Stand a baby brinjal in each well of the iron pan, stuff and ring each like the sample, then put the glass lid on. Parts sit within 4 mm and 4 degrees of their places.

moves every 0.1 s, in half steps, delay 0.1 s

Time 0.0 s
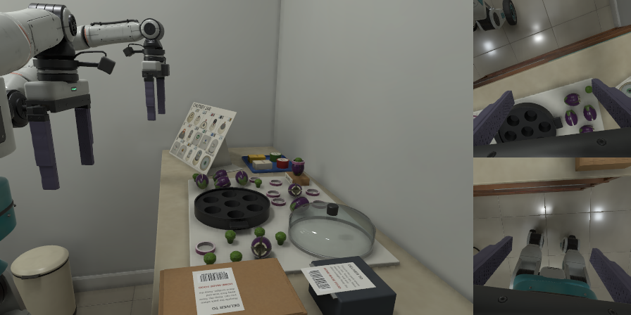C517 R422554393500600500501500400128e433504321 L435544511500600500499500600128e361488507

hold
B500500505
B500500517
B500500533
L497500503 B500500548
B500500559
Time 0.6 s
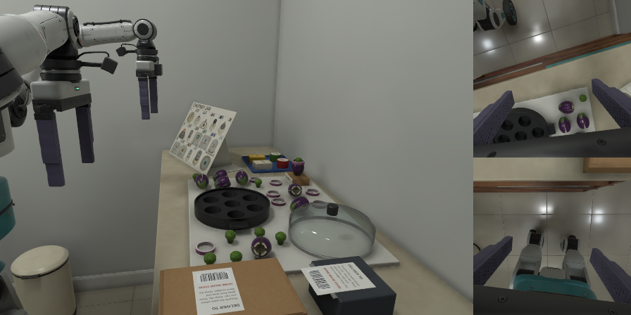C517 R421554400500600500510500401128e438504329 L423544518500600500490500599128e349488508

R498500501 B500500565
L498500501 B500500567
B500500565
B500500558
B500500547
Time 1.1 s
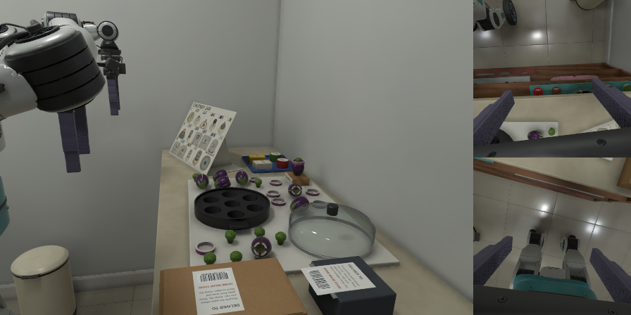C517 R414554418500600500534500406128e449504353 L387544533501600500466501594128e318488505

L502500499 B500500533
L503500497 B500500517
B505500504
R502500499 L504500499 B516500497
B532500495
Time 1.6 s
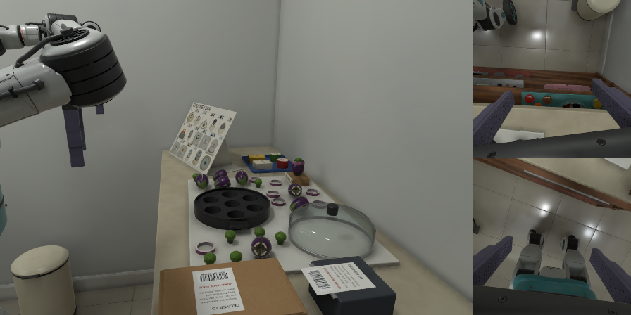C517 R414554422501600500540500408128e453504360 L380544536501600500460500592128e313488504

B545500494
B553500493
B555499493
B552499494
B544500495
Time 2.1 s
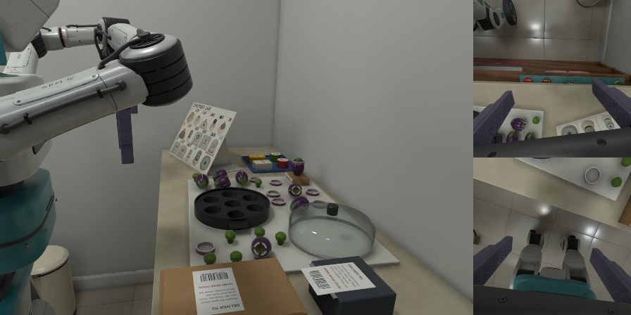C517 R442554432500600500537500407128e478504368 L410544546500600500463500593128e342488515

B531500496
B516500498
B503500497
B498500490
B498500479
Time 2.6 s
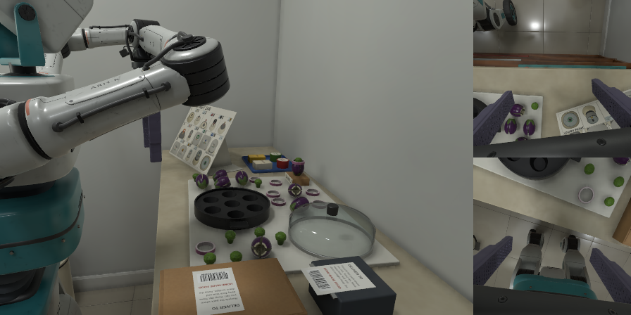C517 R450554433500600500536500407128e485504369 L421544548500600500464500593128e353488519

B500500469
L504500499 B501500460
R502500499 B501500451
B500500443
L502500499 B500500437
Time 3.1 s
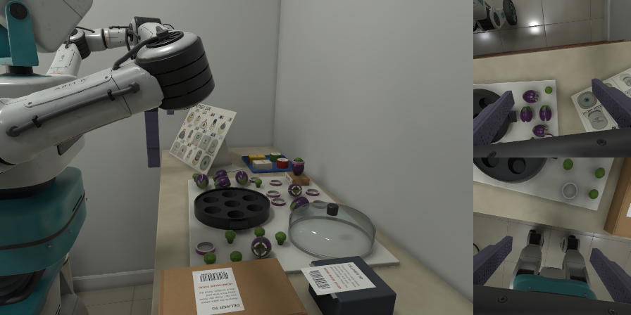C517 R455554424500600500522500402128e481504357 L442544541500600500478500598128e367488522

B500500432
B500500427
B500500424
R500500497 B500500422
L502500499 B500500422
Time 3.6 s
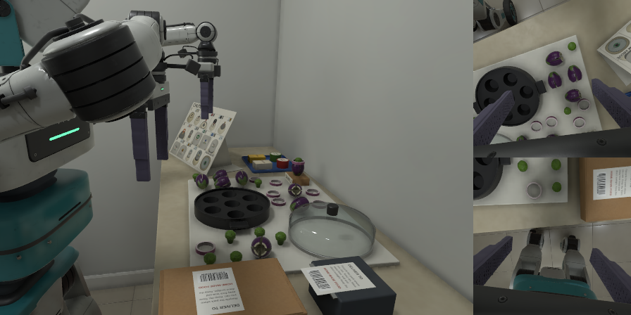C517 R459554403500600500494500400128e467504333 L480544519500600500506500600128e401488522

B500500423
B500500425
B500500429
B500500434
L500500503 B500500440
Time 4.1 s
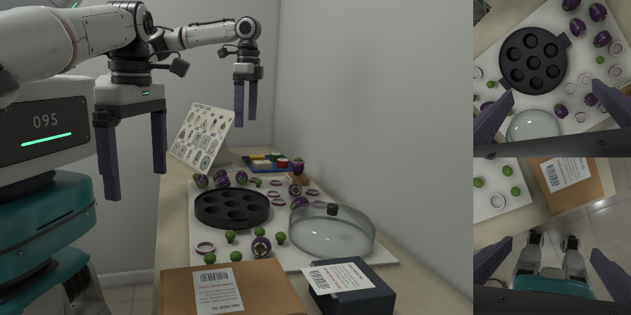C517 R457554379500600500464500407128e440504308 L513544483500600500536500593128e443488508

B500500447
R500500503 B500500455
L498500501 B500500464
B500500474
B500500484
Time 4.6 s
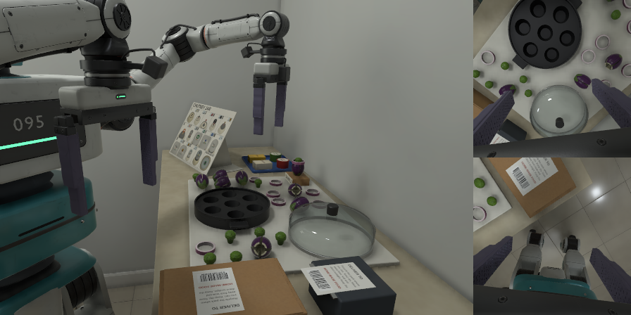C517 R453554367500600500449500414128e425504300 L525544462500600500551500586128e459488497

L500500503
hold
hold
hold
hold
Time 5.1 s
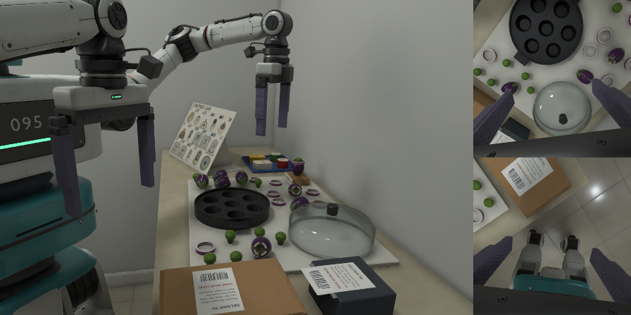C517 R453554367500600500449500414128e424504300 L526544461500600500551500586128e460488497

L510516515503504500460
L520536533506510500460
L529554549511524501460
L537564558517538501500
L538570562523544502500
